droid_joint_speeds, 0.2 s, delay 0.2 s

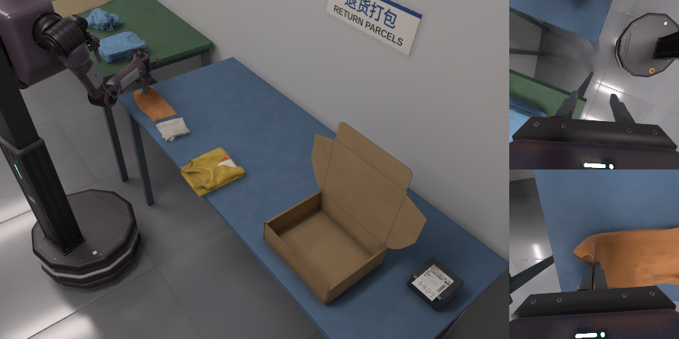R joints 16 -3 -16 75 -42 -84 74, 501 -44 842, 8 7 -99, -27 -96 -9, 2. L joints -9 -8 4 118 -13 -105 -82, 408 202 942, 7 -5 -100, -100 0 -7, 60. Torso joints 849. Base. Camera -608 -1486 2042, 59 41 -70, 60 -80 4

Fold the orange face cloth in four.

[-0.18, -0.15, 0.43, 0.28, -0.25, -0.03, -0.15, 1.00, 0.00, 0.00, 0.00, 0.00, 0.00, 0.00, 0.00, 0.45, 0.000, 0.000, 0.000, 0.00]
